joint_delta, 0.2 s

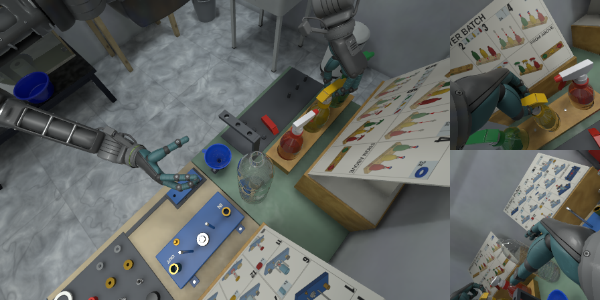R joints 79 97 -123 121 -99 -41 -101, 458 -340 231, 52 86 4, 86 -52 0, 95, tips 15 -8 124, 21 101 126, 4 102 125, -13 102 121. L joints 92 35 -98 99 57 -63 69, 608 78 218, 0 -5 -100, -99 10 -1, 16, tips 15 -29 124, 24 -60 125, 8 -62 124, -10 -43 56. Torso joints 381. Base. Camera 693 -392 710, -34 24 -91, 73 68 -9

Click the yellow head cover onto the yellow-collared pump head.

R500505501503496503503500t500499500m500500500 L489498492501489504508485t507456477i495524489m497520490r500500500 T499 B500500500
